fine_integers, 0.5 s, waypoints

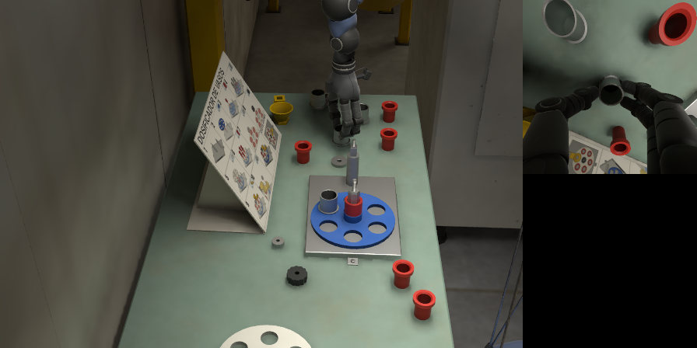R 572 -433 874, 0 0 -100, -39 92 0, 35, tips 0 -29 176, 15 28 178, -15 29 178. Base. Camera 762 1291 2009, 2 -80 -60, -100 0 -3
57241,-43258,87431,6291,-30751,-36,3480,0,-2896,17650,1517,2799,17778,-1517,2870,17796,0,0,0

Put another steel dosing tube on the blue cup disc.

57593,-42404,88468,6355,-30733,-51,1615,0,-470,16737,1517,988,17167,-1517,960,17191,-2,1,-1
